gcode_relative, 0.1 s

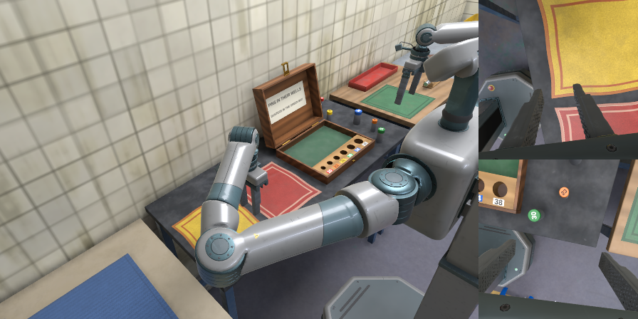R 379 -500 216, 5 7 -100, 5 -100 -7, 128. L 430 378 162, 0 -1 -100, 100 0 0, 46. Base. Camera -148 863 933, 62 -49 -61, -67 -74 -8

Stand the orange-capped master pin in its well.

T1 G91 G1 X-0.4 Y-3.4 Z-5.9 A0.7 B-0.1 C1.1 S128.0
